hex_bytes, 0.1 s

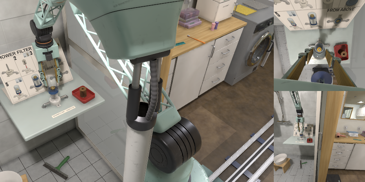R -435 940 1173, 0 100 0, 86 0 51, 57. Base. Camera 1116, 5 64 76, 100 -7 0

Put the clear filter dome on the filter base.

7FF801896800800800B54800800800
